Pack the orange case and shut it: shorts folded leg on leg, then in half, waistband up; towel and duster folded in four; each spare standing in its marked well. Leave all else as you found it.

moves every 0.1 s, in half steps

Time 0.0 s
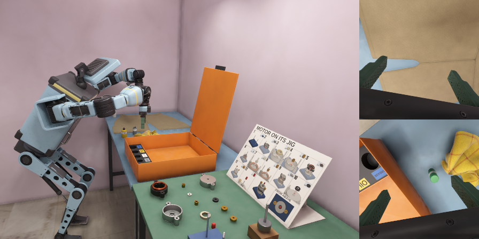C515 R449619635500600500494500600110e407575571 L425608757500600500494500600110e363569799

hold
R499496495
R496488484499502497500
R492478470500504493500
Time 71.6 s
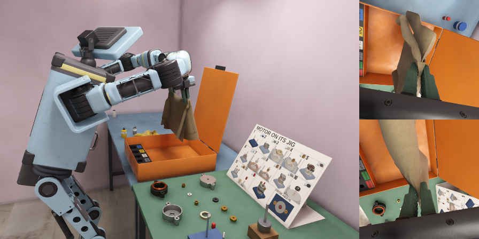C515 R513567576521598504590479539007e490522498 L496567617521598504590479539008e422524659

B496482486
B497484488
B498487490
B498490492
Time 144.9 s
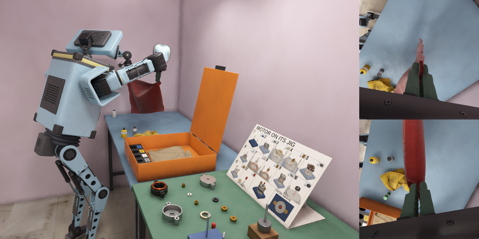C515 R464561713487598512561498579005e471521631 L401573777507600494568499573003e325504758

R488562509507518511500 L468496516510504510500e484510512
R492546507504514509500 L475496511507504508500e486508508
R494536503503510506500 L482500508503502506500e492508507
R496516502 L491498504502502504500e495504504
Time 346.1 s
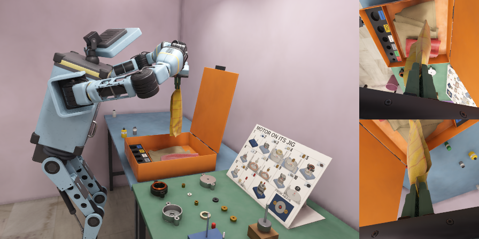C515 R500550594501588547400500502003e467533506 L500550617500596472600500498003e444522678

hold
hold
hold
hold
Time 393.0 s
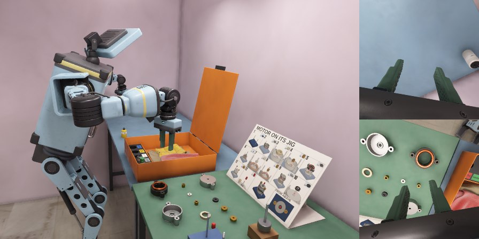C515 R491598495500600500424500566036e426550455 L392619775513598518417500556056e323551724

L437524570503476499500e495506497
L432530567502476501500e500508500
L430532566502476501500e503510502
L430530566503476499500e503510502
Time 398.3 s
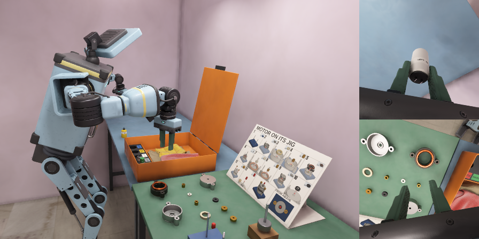C515 R491598495500600500424500566036e425549455 L394616767515597519425499566032e319550721

L560490428498532499500e513500510
L560488426500532500500e516498512
L561494425500532500500e523500516
L561492425498532499500e527500518
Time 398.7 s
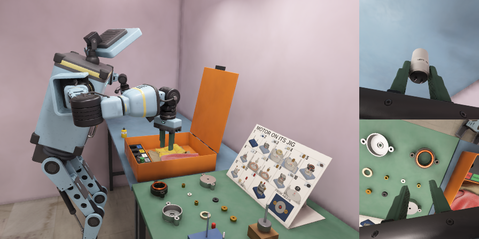C515 R491597495500600500424500566036e425549455 L407614751520597514443500582032e322550724

L560492424498532499500e530500520
L558494423500530500500e538502522
L558492423500530500500e540502523
L557494420500532500500e546504524
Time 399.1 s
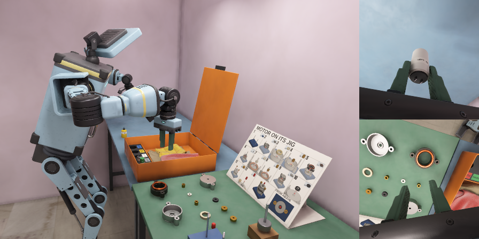C515 R491598495500600500425500566036e425549455 L420613735522597509463499593032e330550728

L555494421500532500500
L551496419500532500500
L549498418497530501500
L548496417498530499500
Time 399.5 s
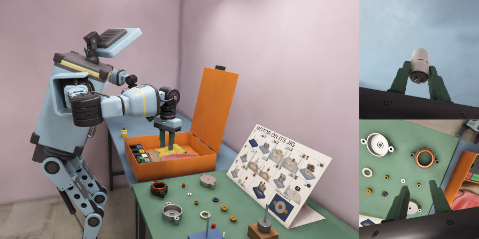C515 R491597495500600500425500566036e425549455 L431612717524597504486500599032e343550733

L543496416500532500500
L538498413500532500500
L535500414500532500500
L532500412500530500500
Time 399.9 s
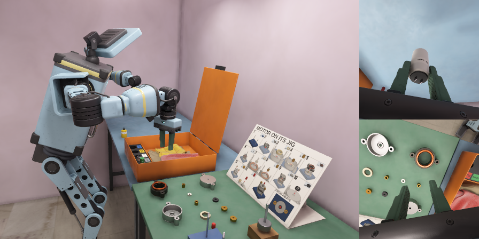C515 R491597495500600500425500566036e425549455 L439612699524597498510499600032e358551737

L528500410500530500500
L526500409498530499500
L523500407498530499500e584502497
L519500407500530500500
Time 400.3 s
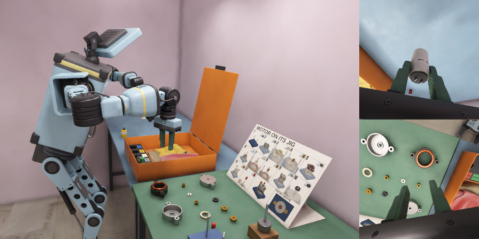C515 R491597495500600500425500566036e425549455 L445612679523597493531500595032e376553737

L517498406500530500500
L513500404500530500500
L512500403500530500500
L510500402500530500500e599502464
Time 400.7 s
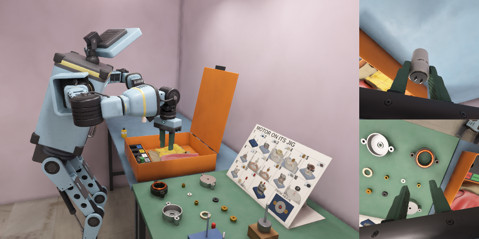C515 R491597495500600500425500566036e425549455 L448612658521597488552499585032e397554733

L509500404500530500500e595500458
L508500405498530499500e591502450
L506502404497532501500e587504444
L506502404500532500500
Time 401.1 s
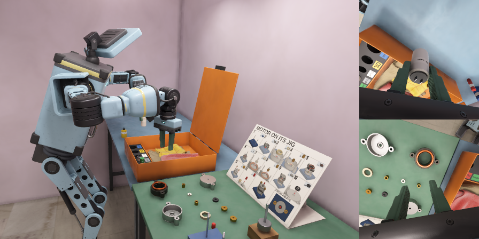C515 R491597495500600500425500566036e425549455 L450612638517597483570500571032e417554722

L508500405500530500500
L505502406500524500500
L502504404498520499500
L499506401498520499500e565504415
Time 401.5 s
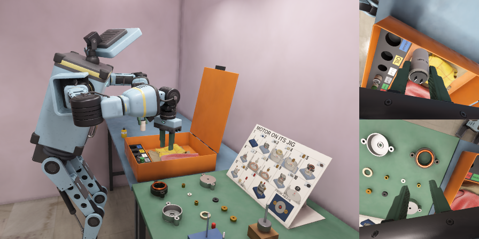C515 R491597495500600500425500566036e425549455 L451613617514597481582500557032e434556706

L497506400500518500500e560502410
L495510400500518500500e554506406
L491514403500518500500e544512407
L492516405498518499500e534514411
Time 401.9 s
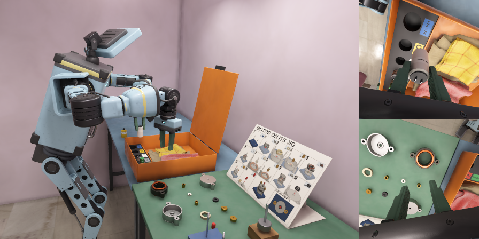C515 R491597495500600500425500566036e425549455 L450615595511597479589500546032e446557686

L493520411498518499500
L497526420500516500500
L500530427500514500500
L502542439
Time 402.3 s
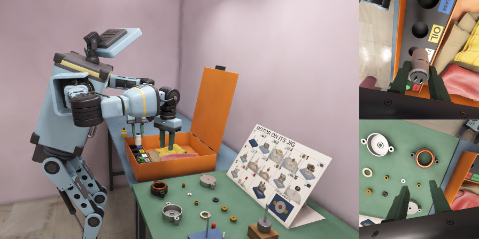C515 R491597495500600500425500566036e425549455 L449621578508597478594500535032e451561668

L502552453498502499500
L503546470
L502534480
L501518489
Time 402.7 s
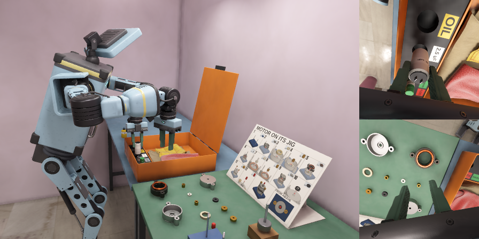C515 R491597495500600500424500566036e425549455 L450630572509597478594500535032e451568661

hold
hold
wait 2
L500502500
L499506502
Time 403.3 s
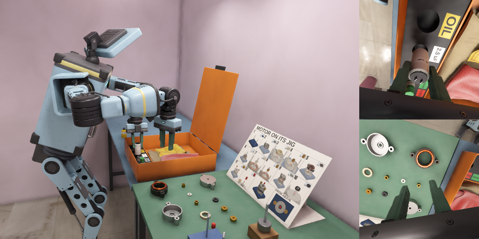C515 R491597495500600500425500566036e425549455 L450631572509597477594500535032e451568660

L497510501
L497510501
L500510500
L500510500
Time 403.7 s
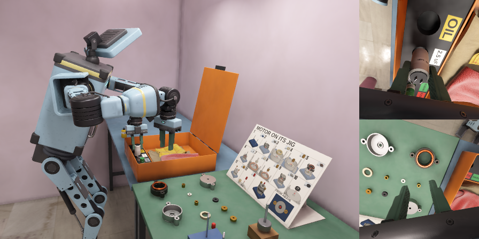C515 R491597495500600500425500566036e425549455 L450633572509597478594500535032e450570660

L500510500
L500510500e499498497
L500510500
L500512500
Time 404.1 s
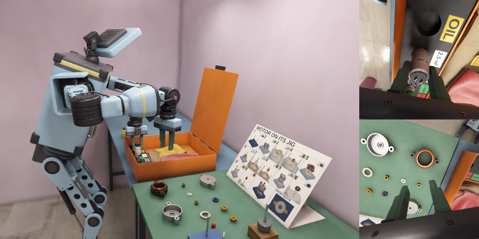C515 R491597495500600500425500566036e425549455 L450635572509597477594500535032e450570660

L499514502
L499510502
L499510502
L500510500502500501500
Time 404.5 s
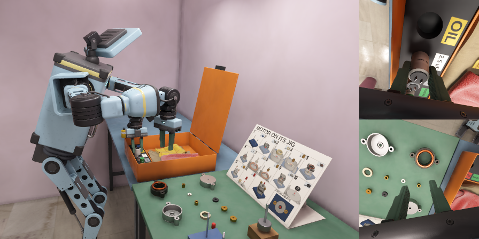C515 R491597495500600500425500566036e425549455 L450638572509597477594500535032e450571660

L500510500
L499510502
L499510502
L501510503
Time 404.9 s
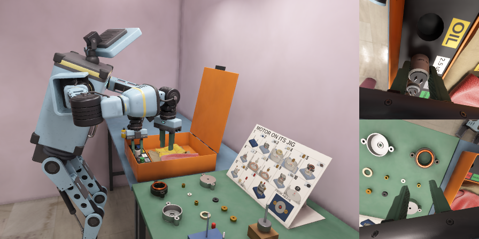C515 R491597495500600500425500566036e425549455 L450640572509597477594500535032e449573660

L501512503
L499512502
L499508502
L500500500500500500500
hold
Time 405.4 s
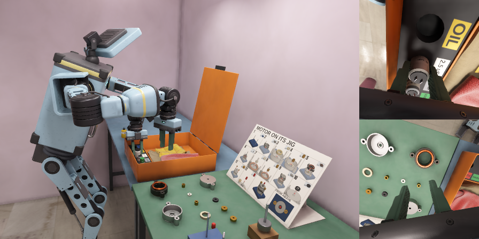C515 R491597495500600500425500566036e425549455 L450641572509597477594500535032e449574660

hold
hold
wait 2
L500500500500500500510
L500500500500500500507
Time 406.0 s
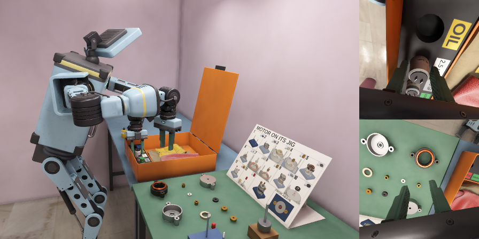C515 R491597495500600500425500566036e425549455 L450641572509597477594500535040e449574660

hold
hold
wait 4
L500486500
L499468502
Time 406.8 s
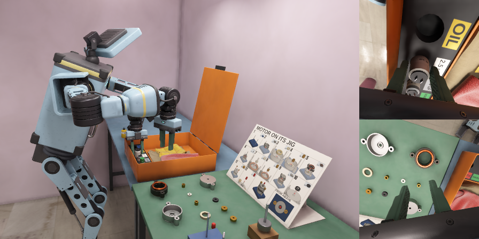C515 R491597495500600500425500566036e425549455 L450640572509597477594500535039e449573660

L501452503
L499442506502500501503
L499436518502502501500
L497436533500506500500
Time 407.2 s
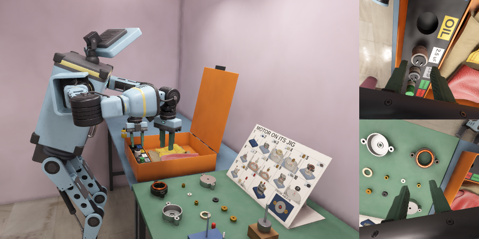C515 R491597495500600500425500566036e425549455 L450628574508597478594500535042e451567662

L495444557500510500500e498460561
L494452579500510500505e491462580
L493470586500512500500e482474589
L491488585499516502500
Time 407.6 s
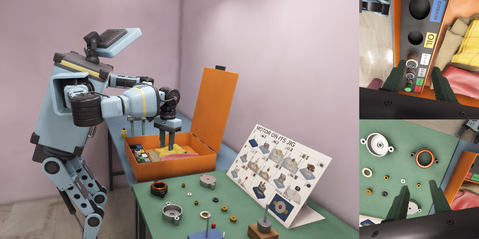C515 R491597495500600500424500566036e425549455 L448618589507597477596500527047e449560678

L494494584499518502500
L494500584499518502505
L494500587500520500500
L492500590500520500500
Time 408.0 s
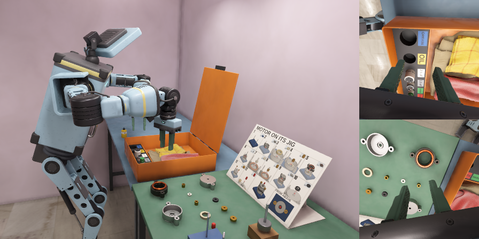C515 R491597495500600500425500566036e425549455 L446617607503597475599500513052e440559697

L490500591500520500500
L488500590499520502504e435488582
L487500587499520502500e431486576
L485500586498520499500e425490570
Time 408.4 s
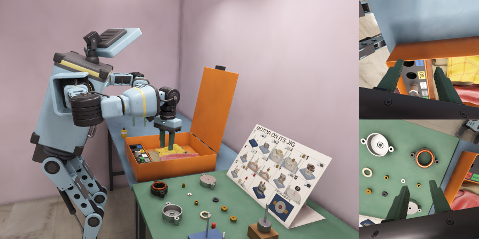C515 R491597495500600500425500566036e425549455 L444617627499596473600500498056e426557715

L480500583498518499500
L475500580500518500503
L470504577500518500500
L465510574499516502500
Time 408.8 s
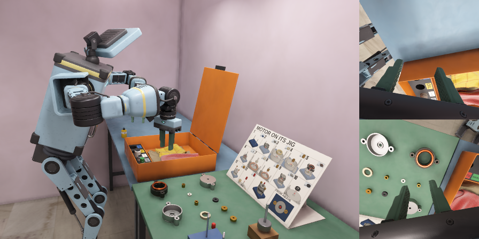C515 R491597495500600500425500566036e425549455 L438617644496596473599499485059e408556728

L459516571499514502500
L456522569500516500500
L452526567500516500500
L449532565502514501503
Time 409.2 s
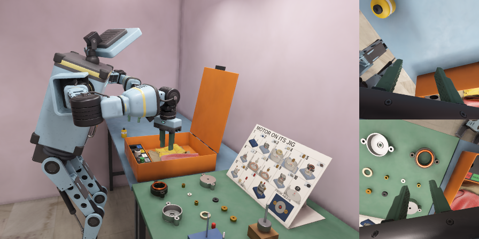C515 R491597495500600500425500566036e425549455 L429622659493596472596500473059e388556735

L444536562502514501500
L441536559499514502500
L442534552499514502500
L449532545500512500500
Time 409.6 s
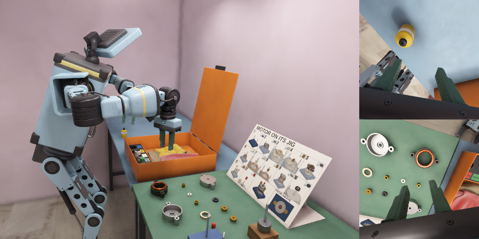C515 R491597495500600500424500566036e425549455 L416629671489596473593500464062e369556738

L461526533500510500500
L474516522500506500500
L486508513
hold
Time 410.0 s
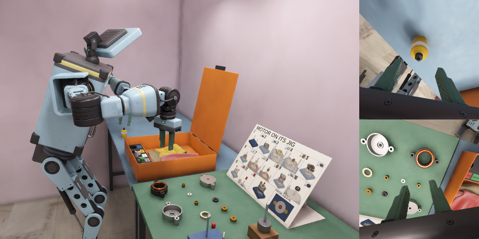C515 R491597495500600500425500566036e425549455 L410633677488596473591500459062e361554737

hold
hold
hold
L499504497
L498510496
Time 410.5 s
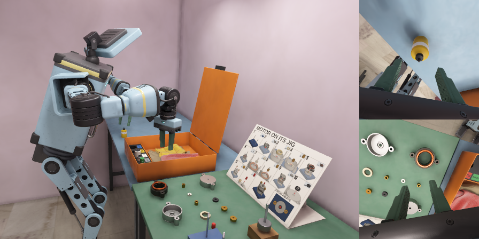C515 R491597495500600500425500566036e425549455 L410634676488596473591500459062e361554737

L499518495
L499522495
L498526496
L499530497500500500497
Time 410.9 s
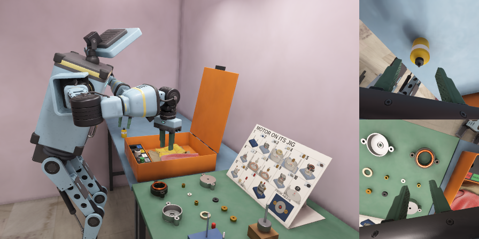C515 R491597495500600500424500566036e425549455 L409639675488596473591500459061e363556737

L500532500
L500532500
L500528500
L500524500
